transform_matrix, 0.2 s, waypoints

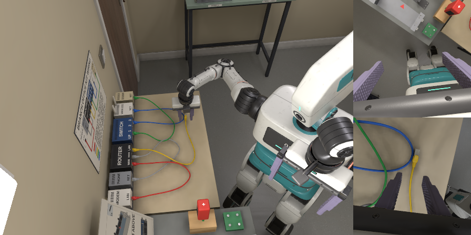R 141 -507 961, -9 -10 -99, -74 67 0, 44. L 361 90 1377, 0 0 -100, 0 -100 0, 128. Base. Camera 764 76 2075, -42 -44 -79, -69 73 -4
right matrix: -0.661 -0.745 -0.088 0.141 -0.738 0.667 -0.098 -0.507 0.132 0.000 -0.991 0.961; gripper: 0.044
left matrix: 1.000 0.000 0.000 0.361 0.000 -1.000 0.000 0.090 0.000 0.000 -1.000 1.377; gripper: 0.128
base: 0.000 0.000 0.000

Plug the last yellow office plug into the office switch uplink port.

right matrix: -0.621 -0.779 -0.091 0.146 -0.772 0.627 -0.101 -0.501 0.136 0.008 -0.991 0.933; gripper: 0.022
left matrix: 1.000 -0.001 0.000 0.361 -0.001 -1.000 -0.001 0.090 0.000 0.001 -1.000 1.377
